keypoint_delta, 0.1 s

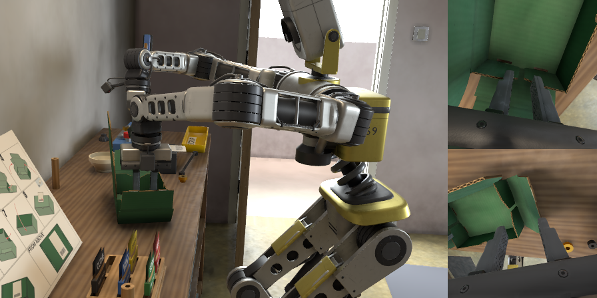R -221 348 1383, 2 97 -24, -11 24 96, 42. L -162 428 1146, -2 100 4, 97 1 25, 24. Base. Camera 1203, 1 26 97, 100 -5 0

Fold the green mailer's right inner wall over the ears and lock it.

R482513548517497497503500494 L499513499508501501499502500 B500500500
